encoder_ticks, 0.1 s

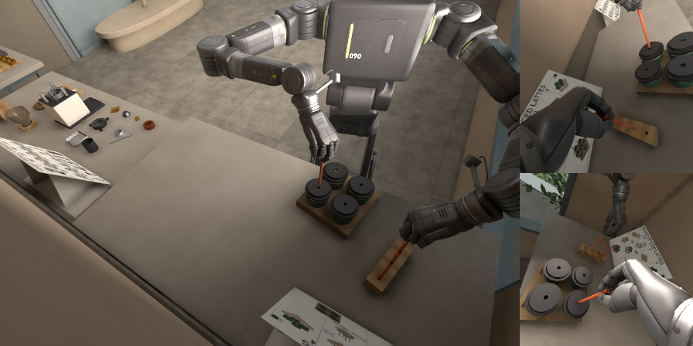R joints 86 47 -84 119 70 -60 31, 429 -83 262, 2 1 -100, 70 71 2, 1, tips 15 37 124, 24 54 125, 6 52 125, -10 40 64, -22 39 58. L joints 75 32 -68 59 101 -72 -55, 590 167 204, 1 0 -100, -26 97 0, 0, tips 15 -40 124, 24 -53 125, 6 -56 125, -10 -40 64, -21 -39 58. Torso joints 386. Base. Camera 967 -59 847, -58 -24 -78, -28 96 -9
3029,2587,1095,3406,2848,1361,2398,1,15,37,124,24,54,125,6,52,125,-10,40,64,-22,39,58,2904,2408,1269,2721,3201,1234,1427,0,15,-40,124,24,-53,125,6,-56,125,-10,-40,64,-21,-39,58,386,0,0,2048

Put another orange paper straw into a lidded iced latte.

3027,2587,1094,3405,2846,1362,2398,0,15,39,124,24,53,125,6,52,125,-10,40,65,-21,39,58,2909,2407,1270,2720,3202,1229,1430,0,15,-42,124,24,-53,125,6,-56,124,-10,-40,64,-21,-39,58,386,0,0,2048
